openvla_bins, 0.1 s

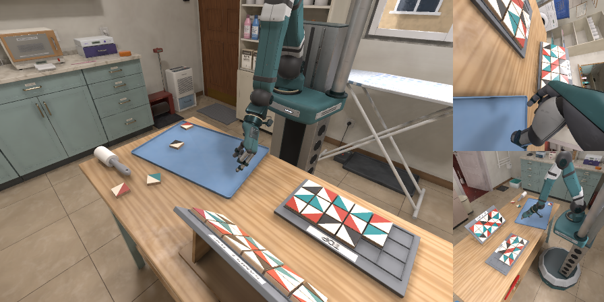R 38 37 776, -52 69 49, 11 63 -77, 39, tips 15 9 124, 15 84 126, 7 44 74. Base. Camera 554, -1 -82 -58

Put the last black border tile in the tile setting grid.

112 122 136 127 135 135 104 128 128 128 128 128 128 128 128 128 128 128 128
